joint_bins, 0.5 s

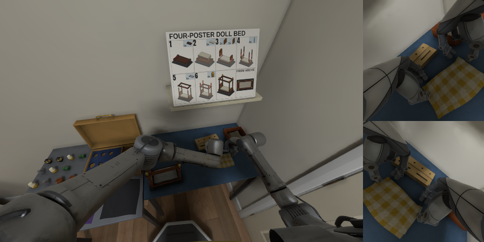R joints 7 29 -9 96 36 -70 -3, 560 -371 35, -17 3 -99, 94 30 -15, 34, tips 14 26 134, 26 76 136, 7 76 135, -11 43 71. L joints 62 -6 -98 64 33 -63 104, 543 -238 34, -16 -7 -99, -99 6 15, 32, tips 15 -27 134, 25 -75 135, 7 -75 135, -11 -43 72. Torso joints 863. Base. Head -4 45. Camera 137 -9 784, 70 -5 -71, -7 -100 0

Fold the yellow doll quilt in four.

127 145 121 141 165 130 78 108 127 124 128 128 132 128 128 132 128 128 128 128 144 152 132 195 119 87 140 79 128 128 128 128 128 128 128 128 128 128 128 128 127 128 128 128 128 128
